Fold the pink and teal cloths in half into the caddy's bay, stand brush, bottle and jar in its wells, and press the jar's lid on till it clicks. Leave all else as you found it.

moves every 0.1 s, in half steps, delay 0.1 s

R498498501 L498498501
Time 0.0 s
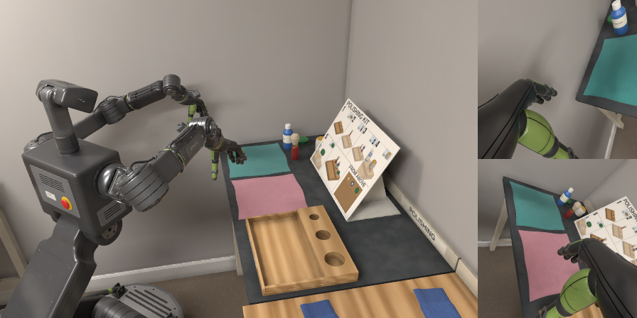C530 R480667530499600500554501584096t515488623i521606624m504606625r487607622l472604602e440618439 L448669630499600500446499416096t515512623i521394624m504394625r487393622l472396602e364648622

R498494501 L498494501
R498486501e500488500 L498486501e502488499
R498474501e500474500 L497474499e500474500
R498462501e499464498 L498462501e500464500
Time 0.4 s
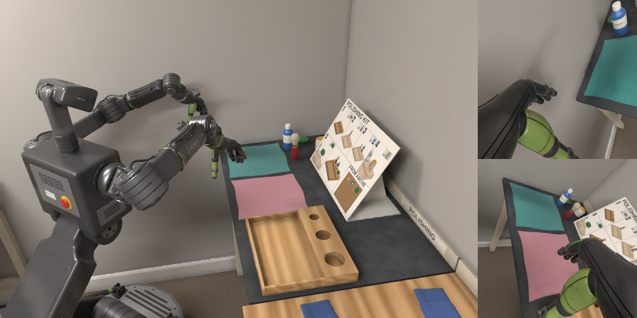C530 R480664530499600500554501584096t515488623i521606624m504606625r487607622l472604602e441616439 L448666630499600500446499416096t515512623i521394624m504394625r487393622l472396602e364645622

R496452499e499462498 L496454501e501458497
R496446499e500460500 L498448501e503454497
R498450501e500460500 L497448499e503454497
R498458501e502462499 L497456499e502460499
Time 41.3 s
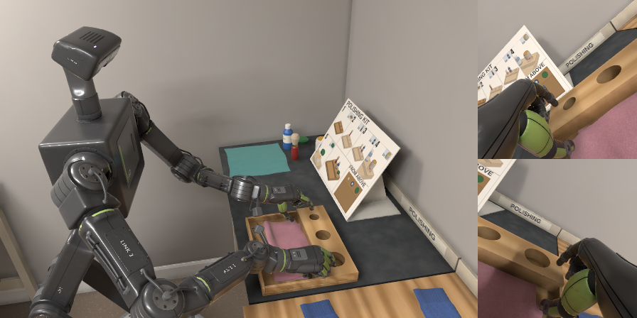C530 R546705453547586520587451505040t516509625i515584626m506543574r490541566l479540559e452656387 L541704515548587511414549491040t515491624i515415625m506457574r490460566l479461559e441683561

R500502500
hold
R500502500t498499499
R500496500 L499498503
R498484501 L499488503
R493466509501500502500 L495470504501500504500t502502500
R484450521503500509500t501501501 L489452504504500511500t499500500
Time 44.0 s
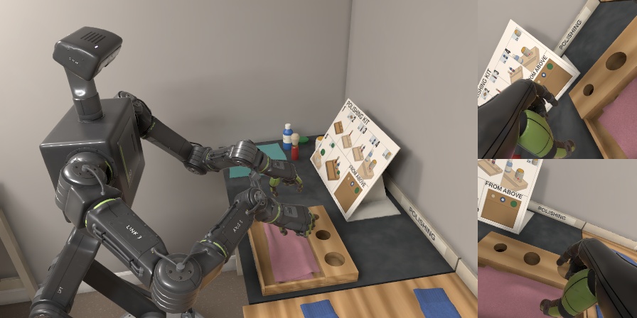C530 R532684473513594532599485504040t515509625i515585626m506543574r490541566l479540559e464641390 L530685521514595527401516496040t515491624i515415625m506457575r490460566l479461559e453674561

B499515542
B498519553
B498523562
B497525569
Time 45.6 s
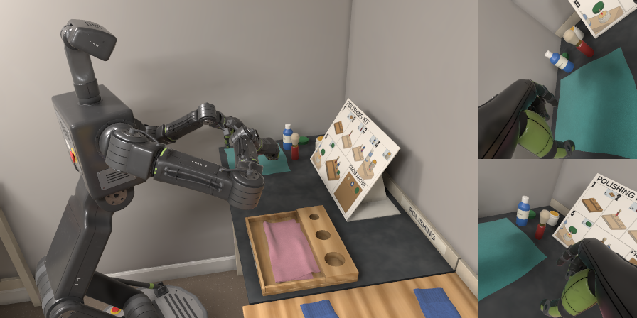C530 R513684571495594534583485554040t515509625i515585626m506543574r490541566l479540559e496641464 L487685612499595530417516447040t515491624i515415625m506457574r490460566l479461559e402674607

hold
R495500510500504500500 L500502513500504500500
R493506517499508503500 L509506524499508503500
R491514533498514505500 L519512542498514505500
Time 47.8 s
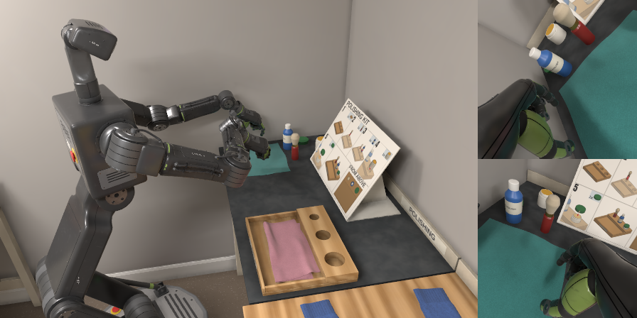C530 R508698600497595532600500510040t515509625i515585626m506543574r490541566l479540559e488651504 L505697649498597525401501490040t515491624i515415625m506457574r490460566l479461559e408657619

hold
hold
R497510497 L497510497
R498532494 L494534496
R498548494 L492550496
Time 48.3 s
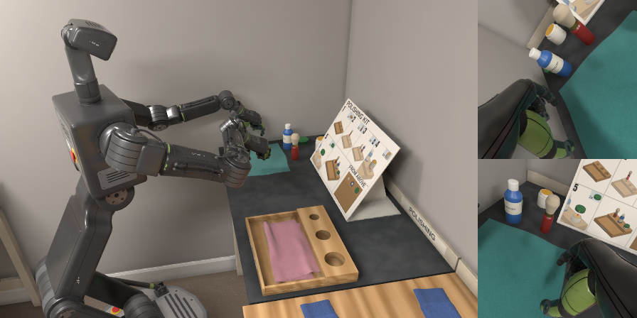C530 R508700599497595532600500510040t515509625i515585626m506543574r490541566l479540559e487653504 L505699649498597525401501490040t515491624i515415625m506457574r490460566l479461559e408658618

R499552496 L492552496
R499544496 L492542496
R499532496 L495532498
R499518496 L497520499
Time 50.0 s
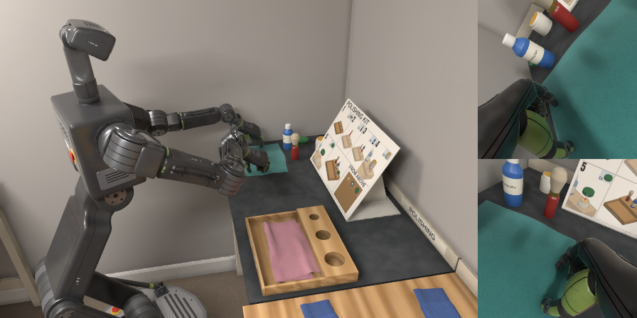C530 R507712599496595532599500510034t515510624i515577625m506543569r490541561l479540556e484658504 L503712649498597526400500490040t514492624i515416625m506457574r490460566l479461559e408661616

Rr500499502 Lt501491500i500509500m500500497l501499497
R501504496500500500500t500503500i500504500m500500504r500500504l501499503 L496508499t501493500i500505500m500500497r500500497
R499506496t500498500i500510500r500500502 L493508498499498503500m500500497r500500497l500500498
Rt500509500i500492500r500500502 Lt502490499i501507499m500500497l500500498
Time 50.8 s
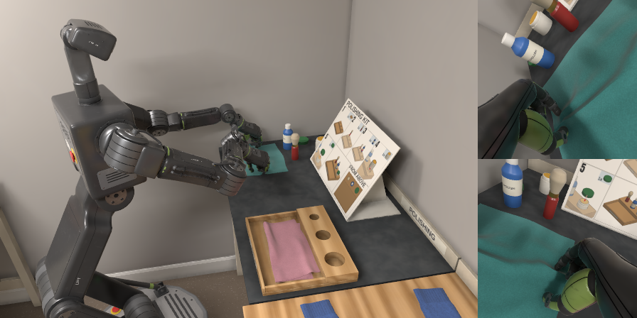C530 R508712599497594533599500510022t516521625i515574626m506543574r490540566l479539560e484658503 L504712649497597525401499489000t516464620i518446620m506456566r490459559l479459553e409661616

R497506497t499511500 Lt502486496i502512496m500499498r500499498l500499498
Rt500505498i501490499r500500499 L498504501i502512496r499499498
R503506497t501516495i502478496m500500497r500500497l500501498 L500506500t502485495i501513495m500499498
R503504497t502526490i504470491l501500497 Lt502483494i501515494r500499499
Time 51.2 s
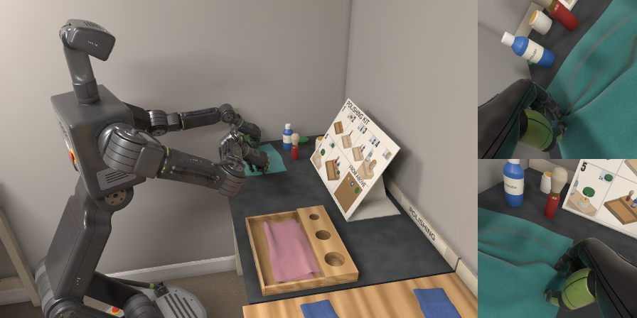C530 R507712599496595532599501511010t516529624i516565624m506543573r490540565l479539559e484658504 L503712649497597525401500489000t516463621i518447621m506455563r490458556l478458551e409661615

R501502497t501525491i503477492m500500497r500500497l501500497 Lt502482493i502516493r500499499
R499500498500500500500t501511496i501491497m500500497r500500497l501500497 L496508499t502481493i502517493
R497502499t499502500i499498501m500500497r500500497 L494508500t502480492i501517492
Rm500500497r500500497l500500498 Lt503480493i503517493
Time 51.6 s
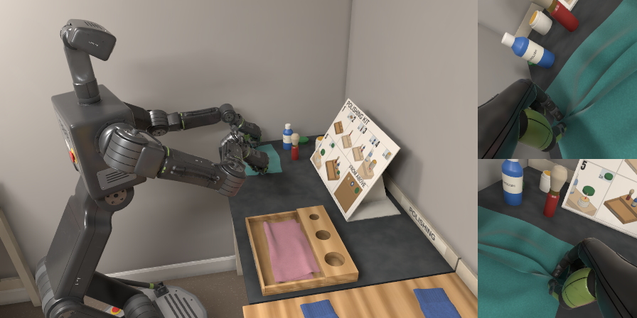C530 R507713599496595532599501510000t517539621i517556622m506543569r490540561l479539555e484658503 L504712648497597525401499489000t515463622i517447622m506455562r490457556l478458551e409661616

R497504499t499504500i500496500m500500497r500500497l500500498 L496506499t502481493i502516493
Rt500508498i501492498m500500497l500500498 Lt502483495i501514495
Rt501512496i502489496m500500497r500501498l500501498 L496508499t500486496i498510496
R499508498m500500497 Lt500491497i496505498
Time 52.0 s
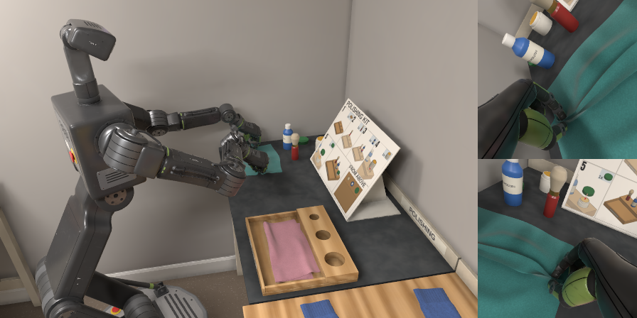C530 R507713599496594533599500510000t516539622i517555623m506543566r490540558l479539553e484658503 L504712648497597525401500490000t515463623i520449623m506455562r490457556l478458551e409661616

R497508499498500501500t500511496m500501498l500501499 Lt501494499i499503500
Ri501490497r499501499l500501499 Lt502497500i500500501
Rt500509497i501492497m500501499 Lt502499500i500499501m500500501r500500501
Rt500507498i501494498r500501499l500501499 Lt502499500m500500503r500501502l501501502
R497508497t500506499i501495499 Lt501499500i499499500m500501504r500501503l501501503
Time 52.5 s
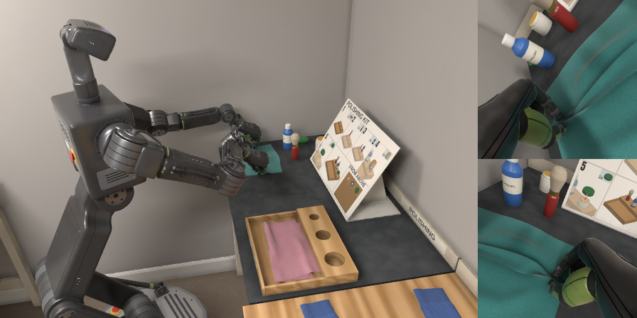C530 R507713599496595532599500510000t517539622i517555623m507545563r490541557l478541551e484658504 L504712648497597525401500490000t514464623i517447624m506455563r490457557l478458551e409661616

Rt499503499i500497499m500500502r500500501l500500501 Lt501500501i499498501m500501505r500501504
R497506497t499498501i499502501m500499507r500501504l501499503 Lm500501504l500501503
Rt498493502i498506502m500500507r500499505l501498507 Li499497501m500500503r500501503
Rt498492502m500499508l500499505 Li500498501m500500503l500501502
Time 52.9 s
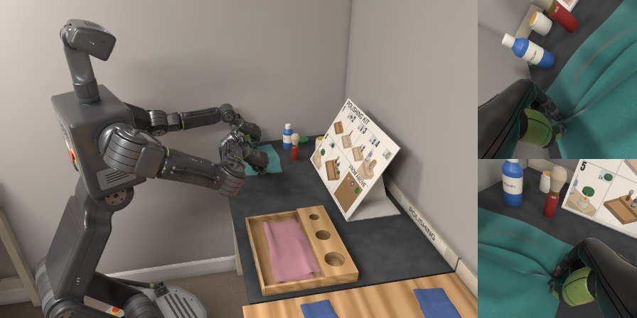C530 R507712599496595532599500511000t517539623i517556624m507544567r490542559l479541553e484658503 L504712648497597525401500490000t514464624i517447624m506457569r490458561l479460555e409661616

Rt498491502i499507502r500497504 Lr500501502l500501502
Rt498491502i499508502r500498503l500500502 Lm500500502
Rt498498502i499502502m500500502r500500504l501499503 Lt501499499i499500500r500500502
Rt499500501i500500501 Lt501494498i500504499m500500499r500499500
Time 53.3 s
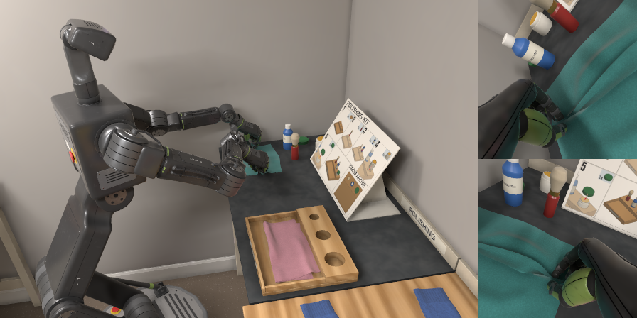C530 R507712599496595532599500511000t516537623i516557624m507543573r490539564l478540558e484658503 L504712648497597525401500490000t514464624i517447625m506457572r490460563l478461557e409661616

Rt499502501i500498501 Lt501492498i501506498m500500497r500500497l501499498
Rt499503500i500496500 Lm500500497r500500497
Rt499504500 Lm500500497r500500497l501499498
R499510498t499505500i501496500 Lm500500497r500500497l500499498
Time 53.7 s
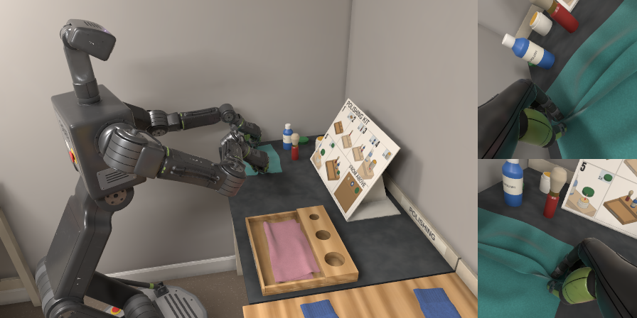C530 R507712599496595532599500511000t516538625i516555626m507543575r490540566l479539560e484658503 L504712648497597525401500490000t514463624i517447624m506456569r490459561l479460556e409661616

Rt499506500i500499500 Li501506498m500500497l500500498
Rt499505499i501495499m500500499l500500499 Lm500500497r500499497l500499498
Rt500511496i502489496m500500498r500501498l500500498 Lm500500497l500499498
Rt500513496i502487496m500500497r500500497l501500497 Lt501492498m500499498l500499498
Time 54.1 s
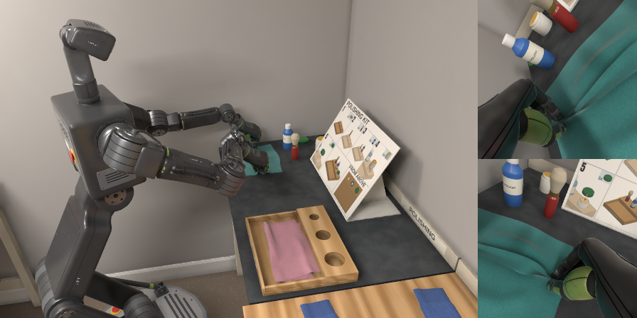C530 R507712599496595532599500511000t516539626i516555626m507543574r490540566l479539560e484658503 L504712648497597525401500490000t514463624i517447625m506456566r490459558l479460553e409661616

Rt500513496m500500497r500500497 Lm500499498r499499498
Rm500500497r500500497l501500497
R499508498m500500497r500500497 L494506502r500499499
R497502499m500500497r500500497l500500498 L494500502
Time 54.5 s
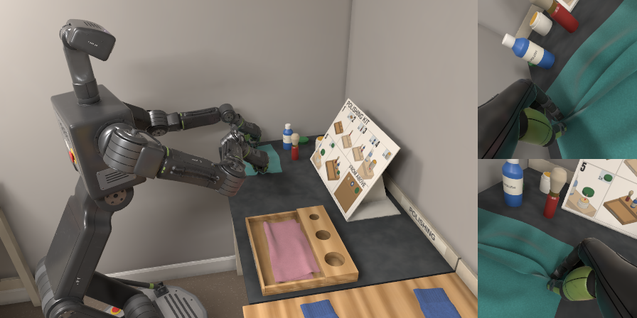C530 R507712599496595532599501511000t516539626i516554626m507543570r491540562l480539556e484658503 L504712648497597525401500490000t514463624i517447625m506455563r490458556l478458551e409661616

R497494499m500500497r500500497l500500498 L494490502i501507498
R497474499m500500497l500500498 L496470499
R497452499t500512496i502489496m500500497r499501497l500501498 L497450497t502493498i501506498
R497446497t499509497i501492497m500501498r499501499 L497446497t501495499i500503499m500500501r500500501
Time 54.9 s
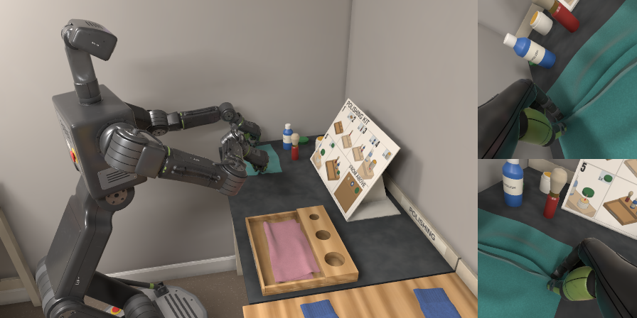C530 R507709599496595532599501510000t516539626i516554626m507543566r491540559l479539553e485656503 L503708648496597525401499489000t514463624i517447625m506455563r490457556l478458551e407660617

R497458497m500501500r499502500l500502500 L497458497m500500503r500501502l501501502
R499476498m500500502r500501501l500501501 L499476496t501495499m500501504r500501503
R500490500r500501502l500500502 Lr500501503l501501502
Rm500500502 Lm500500502l500500502
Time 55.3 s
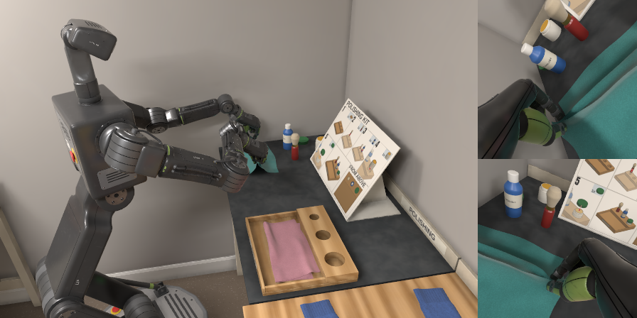C530 R507702599496595532599501510000t516537626i516552626m507544566r490542559l478541553e486655503 L503701648496597525401499489000t514463625i516447625m506456566r490458558l479459553e407659618

Rr500500501
L497496499m500500501
hold
hold
L499496498
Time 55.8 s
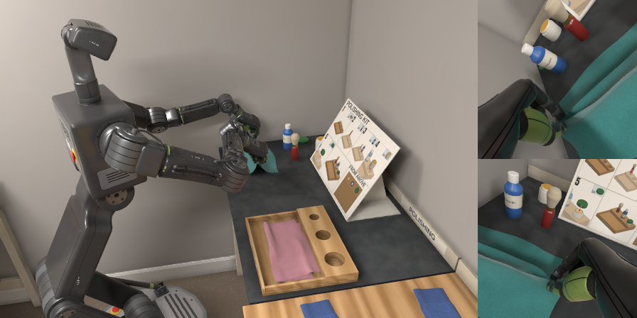C530 R507701599496595532599501510000t516537626i516552626m507544568r490542560l478540554e486655503 L503701648496597525401499489000t514463625i516447625m506456568r490459560l478459555e407659618

hold
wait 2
R496484495501500496500 L498484494501500496500
R497468492501500491500 L497468492501500491500
R498444488501500485500e515478495 L495444491501500485500
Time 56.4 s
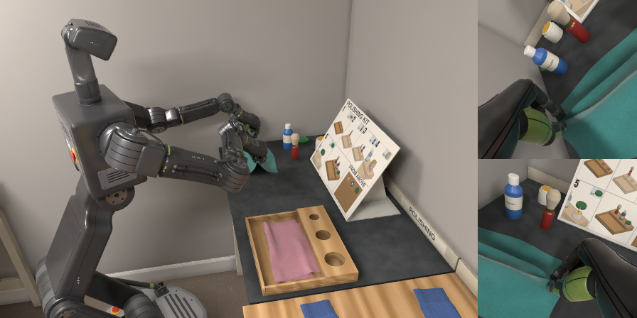C530 R507698598499595532599497510000t516537626i516552626m507544568r490542560l478540554e487654502 L503698648499597526401502490000t514463625i516447625m506456568r490459560l478459555e406659619

R496428484501498478500e520472491 L493428486501500478500
R498424477503494478500e522472479 L488424472503494478500
R501434468502488482500 L481434458501486480500i501505499
R511448454503478484500t500512497i501492498 L473448442503478484500t502494498
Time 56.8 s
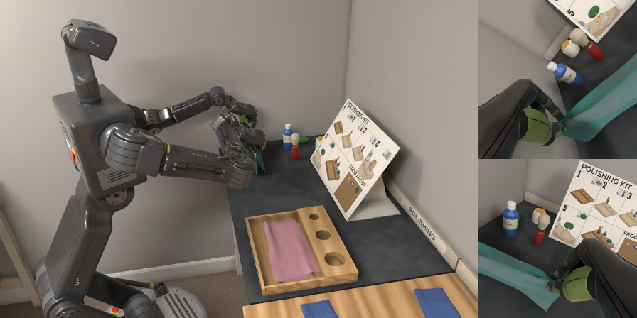C530 R507683594512593534597482515000t516537626i516552626m507544568r490542560l478540554e492648497 L501683642514595527403518485000t514463625i516447625m506456568r490459560l478459555e399663621

R516462443502468489500i502491497m500500499r500500499l501500499 L463462428503470490500t502493498i501507498m500500499l500500499
R516468437502464493500i502492498 L459468417502464495500t501491497i501508497m500500498r500499499
R516470437502464495500t499509497i501492497 L459472415502464495500i501508497m500500497r500499498l500499498
R514472440502464495500t499508497m500500501r500500501l500500501e513464400 L460474419502464495500t502490497r500499497
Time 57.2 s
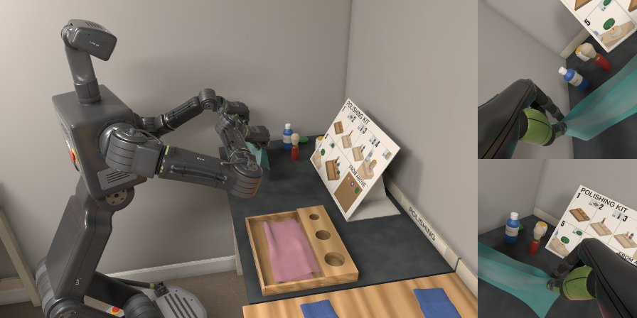C530 R511676581509592538589475538000t516538626i517553626m507544567r490541559l479540554e496644477 L493675626513594533411525462000t514463624i516447625m506456566r490458559l478459553e398671614

R513474447502466493500 L463476426501466496500m500499498l500499498e525508470
R510480458502476495500t500511497i502492498 L470480445501474497500m500499498r499499498e522492490
R506486475501484497500i501493498m500500499r500500499 L480486467502484499500e518490496
R501492491t500510497i501494498 L490494484
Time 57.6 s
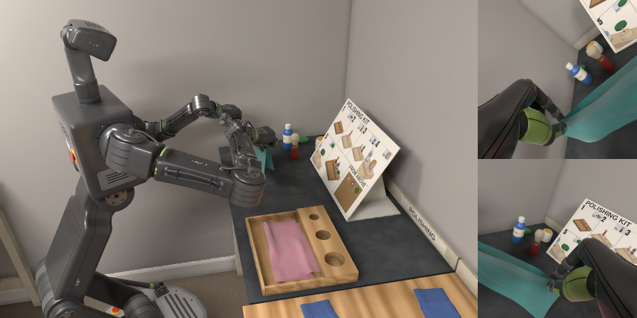C530 R513672572505591541579471554000t516538626i517553626m507544568r490541560l478540555e497638462 L487671614510593536421529446000t514462624i516447625m506455563r490457556l478458552e402671610

R499498498500498500500m499500500r499500500 L496498495t502492498
Rm500500501r500500501 Lt502494499i501505499m500500501r500501501
Rt499510497 Li501504499m500501503r500501502l501501502
L497498499500498500500i501505498r500501503
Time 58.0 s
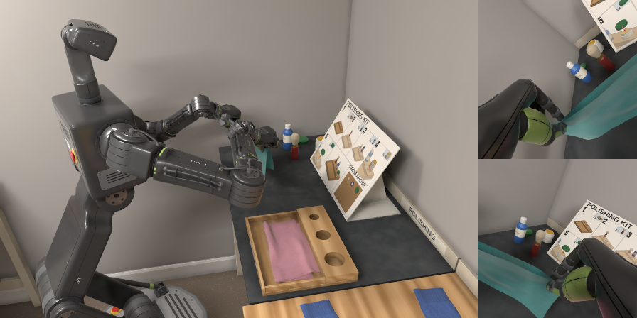C530 R514672572504591541578471555000t516537626i517552626m506544568r490541560l478540555e497637461 L486671613509593536421528446000t514463625i517447626m506455564r490458557l478458552e403671610

Lt501493498m500501503l501501502
Li500506498 B500499498
Lr500500501 B500496490
Lm500500501l500500501 B500490477
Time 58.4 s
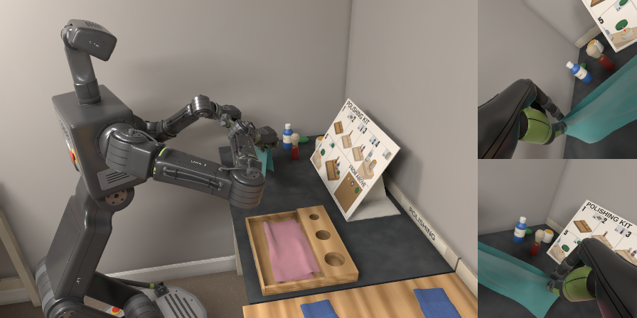C530 R514672570505591541579471554000t516537626i517552626m507544568r490541561l478540555e497637459 L488671612509593536421528446000t514462625i516447626m506456567r490458559l479459554e404671609

Li501506498 B500484464
B500480452
B499476442
B499472434
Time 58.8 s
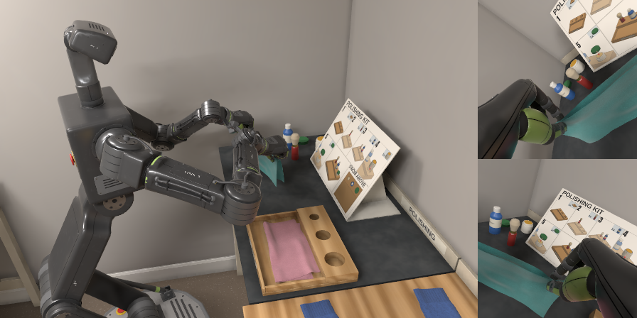C530 R525672544511591540586472542000t516537626i517552626m507544568r490541561l478540555e492637437 L504671589514593534414528457000t514462625i516447626m506456568r490458560l478459555e421671598

B499470429
B499469426
B498469426
R496496501 B498471430
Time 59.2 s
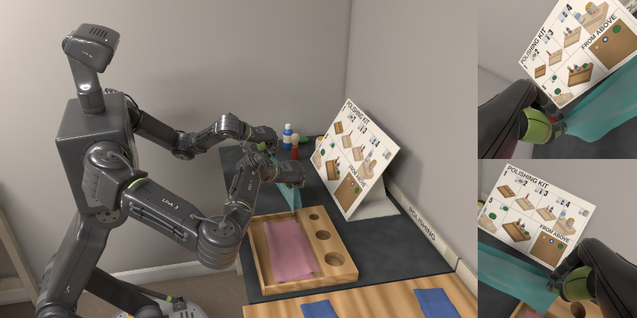C530 R534672500519591537593471522000t516537626i517552626m507544568r490541561l478540555e477637403 L523671549521593530407528477000t514462625i516447626m506456568r490458560l478459555e444671576

B499473435
B500476442
B500480451
B499485463
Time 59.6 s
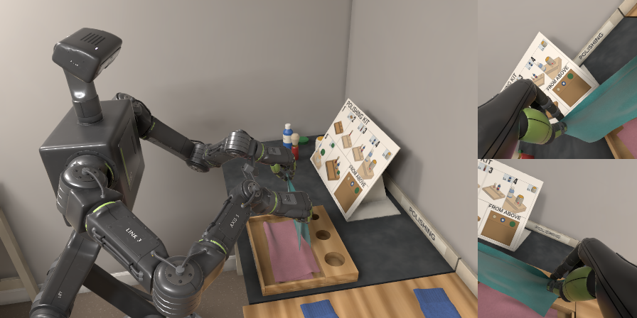C530 R533672464525591533596471505000t516537626i517552626m507544568r490541561l478540555e461637379 L532671513526593526404528494000t514462625i516447626m506456568r490458560l478459555e459671555

B500490477
B500495490
hold
hold
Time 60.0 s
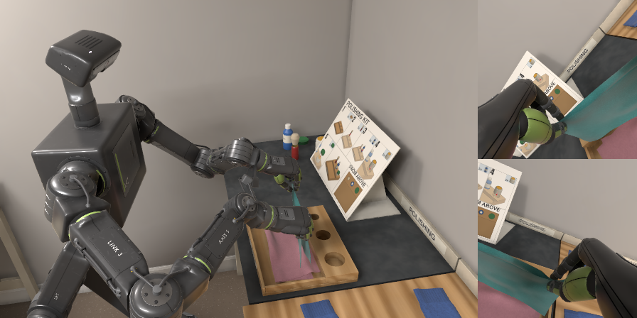C530 R532672455527591532596471501000t516537626i517552626m507544568r490541561l478540555e456637373 L533671505527593525404528499000t514462625i516447626m506456568r490458560l478459555e462671549

R498498501
hold
hold
hold
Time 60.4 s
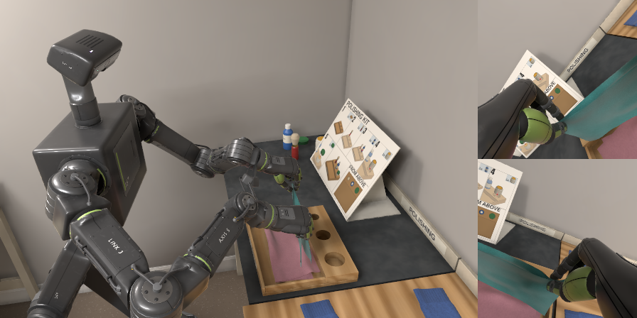C530 R532672456527591531596471501000t516537626i517552626m507544568r490541561l478540555e456637373 L533671505527593525404528498000t514462625i516447626m506456568r490458560l478459555e462671549

hold
hold
hold
hold
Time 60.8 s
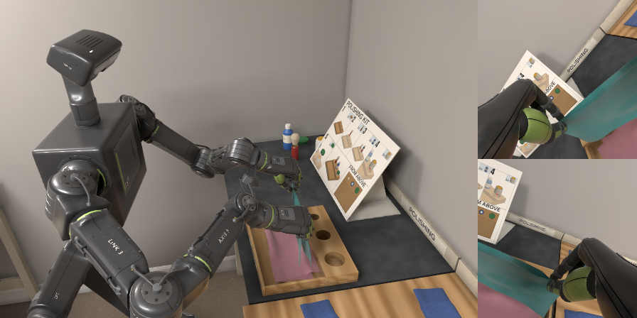C530 R532672456527591531596471501000t516537626i517552626m507544568r490541561l478540555e456637373 L533671505527593525404528498000t514462625i516447626m506456568r490458560l478459555e462671549

hold
hold
hold
hold
R513498506499498498500 L508498505499498498500
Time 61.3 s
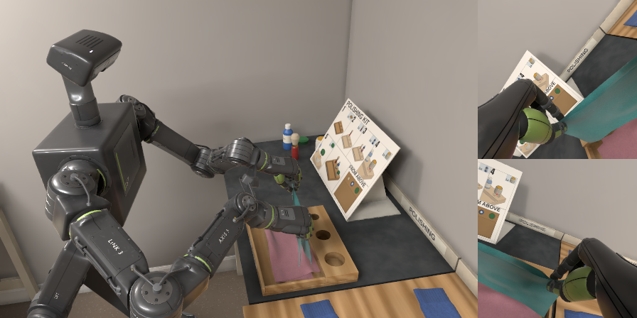C530 R532672456527591531596471501000t516537626i517552626m507544568r490541561l478540555e456637373 L533671505527593525404528498000t514462625i516447626m506456568r490458560l478459555e462671549

R533498509501494496500 L522498509501494496500
R560500514500490494500 L545498513500490494500
R581500520499488492500 L559500517501488491500
R589504523500486489500 L564502517500486489500
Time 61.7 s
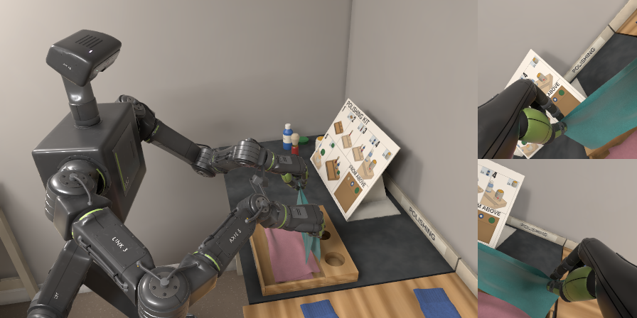C530 R545672458528590533594468508000t516537626i517552626m507544568r490541561l478540555e461638379 L542671508529592527406532492000t514462625i516447626m506456568r490458560l478459555e464669548

R578508523500486489500t500511497i501493498e535494543 L555506518500486487500t501493498i501507498
R541520513500488489500t500512496i501492497m500500499r500500499l500500499 L524518513500490489500t501492498i501508498m500500499l501500499
R501534504501492491500t500513496i501491497m500500498 L489532504501494491500t501491497i501509497m500500498r500500499
R465550498500498494500t500513496i502489496r500501498l500501498 L458548496499498492500r500500498l500500498
